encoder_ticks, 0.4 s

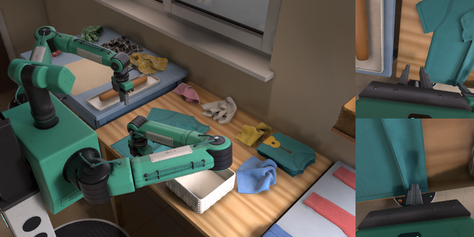R joints 93 30 -103 132 -96 79 -78, 369 -72 23, -1 0 -100, 0 -100 0, 0. L joints 117 47 -110 118 106 -82 67, 493 202 154, -1 0 -100, 0 -100 0, 26. Torso joints 488. Base. Camera -238 -954 1114, 53 57 -62, 73 -68 0
3106,2387,873,3550,958,2952,1163,0,3374,2587,801,3395,3254,1112,2807,26,488,0,0,2048

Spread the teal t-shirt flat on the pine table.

3110,2319,886,3516,975,2953,1196,0,3380,2587,805,3393,3261,1106,2805,26,482,0,0,2048
